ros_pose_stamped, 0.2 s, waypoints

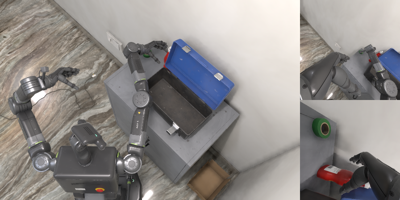R 731 -371 129, -24 -80 -54, 96 -29 -1, 95, tips 15 -9 124, 21 99 126, 4 102 125, -12 103 122, -28 102 104. L 434 56 341, 0 -83 -55, -96 -16 25, 96, tips 15 12 123, 21 -106 124, 4 -106 125, -13 -107 122, -28 -104 102. Camera -178 -300 1465, 41 -1 -91, 1 -100 1
right_pose: {position: {x: 0.7312, y: -0.3713, z: 0.1287}, orientation: {x: 0.704, y: 0.526, z: -0.385, w: 0.283}}
right_gripper: {position: 0.0946}
right_thumb: {thumb_x: 0.0150, thumb_y: -0.0089, thumb_z: 0.1240}
right_index: {index_x: 0.0208, index_y: 0.0990, index_z: 0.1263}
right_middle: {middle_x: 0.0040, middle_y: 0.1025, middle_z: 0.1253}
right_ring: {ring_x: -0.0125, ring_y: 0.1027, ring_z: 0.1217}
right_little: {little_x: -0.0281, little_y: 0.1018, little_z: 0.1037}
left_pose: {position: {x: 0.4341, y: 0.0558, z: 0.3412}, orientation: {x: 0.709, y: -0.524, z: 0.280, w: 0.381}}
left_gripper: {position: 0.0960}
left_thumb: {thumb_x: 0.0150, thumb_y: 0.0120, thumb_z: 0.1231}
left_index: {index_x: 0.0211, index_y: -0.1056, index_z: 0.1242}
left_middle: {middle_x: 0.0040, middle_y: -0.1062, middle_z: 0.1253}
left_ring: {ring_x: -0.0126, ring_y: -0.1069, ring_z: 0.1215}
left_little: {little_x: -0.0281, little_y: -0.1044, little_z: 0.1022}

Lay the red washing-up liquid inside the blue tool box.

right_pose: {position: {x: 0.7307, y: -0.3756, z: 0.1195}, orientation: {x: 0.704, y: 0.527, z: -0.383, w: 0.282}}
right_gripper: {position: 0.0947}
right_thumb: {thumb_x: 0.0150, thumb_y: -0.0089, thumb_z: 0.1243}
right_index: {index_x: 0.0209, index_y: 0.1022, index_z: 0.1252}
right_middle: {middle_x: 0.0040, middle_y: 0.1028, middle_z: 0.1253}
right_ring: {ring_x: -0.0125, ring_y: 0.1023, ring_z: 0.1217}
right_little: {little_x: -0.0280, little_y: 0.1018, little_z: 0.1042}
left_pose: {position: {x: 0.4340, y: 0.0554, z: 0.3412}, orientation: {x: 0.709, y: -0.524, z: 0.280, w: 0.380}}
